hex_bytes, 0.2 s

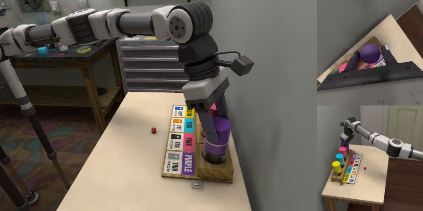R 116 269 334, 28 94 -20, -58 0 -81, 62. Camera 1248, -3 52 85, 100 6 0

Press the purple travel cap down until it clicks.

8757F96AE800800800703
